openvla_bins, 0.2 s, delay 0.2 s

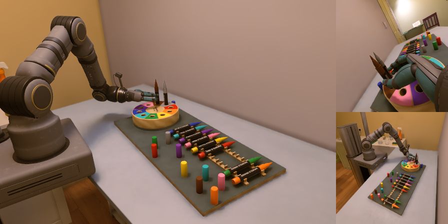R -59 -69 1093, 85 -3 53, 52 29 -81, 25, tips 13 20 105, 18 58 106, 3 58 105. Base. Camera 474, -7 -91 -40

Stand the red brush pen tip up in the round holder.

142 135 100 115 115 152 84 128 128 128 128 128 128 128 128 128 128 128 128
